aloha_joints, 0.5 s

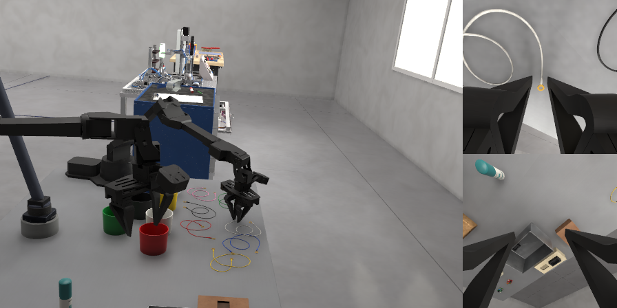R joints 27 0 90 -3 87 60, 394 -312 226, 7 -2 -100, 55 84 3, 66. L joints 28 45 60 -5 76 76, 547 234 13, 2 8 -100, -73 68 4, 20. Camera 629 -1118 649, -9 95 -30, 99 12 9
[0.482, 0.792, 1.048, -0.086, 1.323, 1.324, 0.30, 0.467, -0.006, 1.575, -0.046, 1.516, 1.047, 1.00]

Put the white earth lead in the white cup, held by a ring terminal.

[0.483, 0.793, 1.048, -0.086, 1.321, 1.325, 0.00, 0.467, -0.006, 1.575, -0.046, 1.516, 1.047, 1.00]
